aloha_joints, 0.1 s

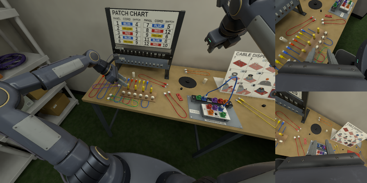R joints -30 16 -4 60 -41 78 -10, 554 -209 400, 62 -18 -76, 30 -84 45, 28. L joints 61 25 74 94 -10 60 -58, 487 198 179, 27 -59 -76, -91 -42 0, 40. Torso joints 440. Base. Camera 51 19 593, 66 15 -73, 22 -97 0
[1.070, 0.432, 1.284, 1.643, -0.182, 1.044, -1.005, 0.36, -0.517, 0.277, -0.066, 1.046, -0.719, 1.368, -0.169, 0.25, 0.440, 0.000, 0.000, 0.000]

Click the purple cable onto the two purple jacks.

[1.069, 0.433, 1.283, 1.643, -0.182, 1.044, -1.004, 0.36, -0.517, 0.277, -0.067, 1.045, -0.719, 1.368, -0.169, 0.25, 0.440, 0.011, 0.064, 0.000]
